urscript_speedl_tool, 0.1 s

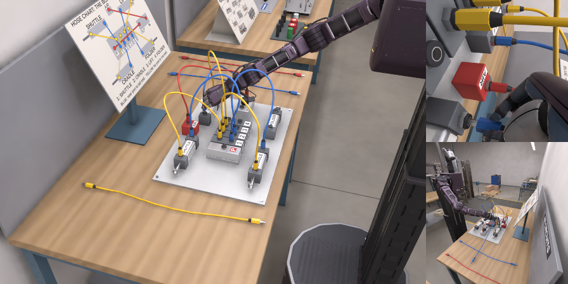R -33 887 1282, -61 68 42, -61 -6 -79, 1, tips 12 30 104, 13 50 105, 6 38 53, -9 36 46, -18 35 43. Base. Camera 1839, 0 64 77, 100 1 0

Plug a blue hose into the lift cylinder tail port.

speedl(in_tool([0.026, -0.017, 0.016, 0.00, 0.00, 0.00]), a=5)
rq_move(254)
set_thumb([0.000, 0.000, 0.000])
set_index([0.000, 0.000, 0.000])
set_middle([0.000, 0.000, 0.000])
set_ring([0.000, 0.000, 0.000])
set_little([0.000, 0.000, 0.000])
set_base([0.000, 0.000, 0.00])
